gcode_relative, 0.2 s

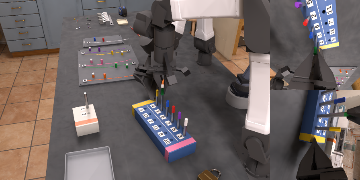R 321 30 48, 37 76 -54, 23 48 84, 0. L 297 93 118, -2 -15 -99, 100 -8 -1, 8. Camera 377 737 555, 1 -83 -56, -100 1 -2

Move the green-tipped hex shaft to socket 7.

T2 G91 G1 X0.0 Y0.0 Z4.1 A0.0 B0.0 C0.0 S0.0
